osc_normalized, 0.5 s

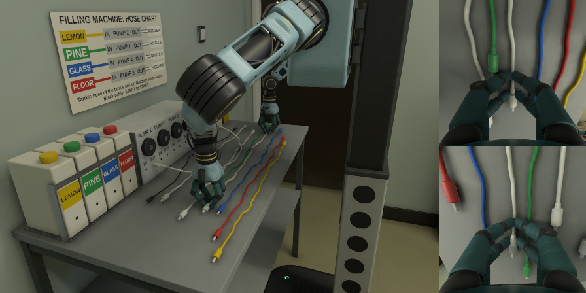R 308 -420 15, 0 5 -100, 100 -4 0, 0, tips 19 -2 131, 19 9 131, -19 13 130, -19 -11 130. L 298 244 16, 0 -5 -100, -100 -3 0, 0, tips 18 5 132, 19 -7 132, -19 -12 131, -19 12 130. Base. Camera -72 954 501, 39 -84 -37, -91 -40 -5

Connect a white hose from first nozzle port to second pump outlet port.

[0.027, 0.007, 0.237, 0.000, 0.003, 0.063, 0.99, 0.000, 0.000, 0.000, 0.000, 0.000, 0.000, 0.000, 0.000, 0.000, 0.000, 0.000, 0.000, 0.027, -0.007, 0.238, 0.004, 0.001, -0.049, 1.00, 0.000, 0.000, 0.000, 0.000, 0.000, 0.000, 0.000, 0.000, 0.000, 0.000, 0.000, 0.000, 0.000, 0.000, 0.000]
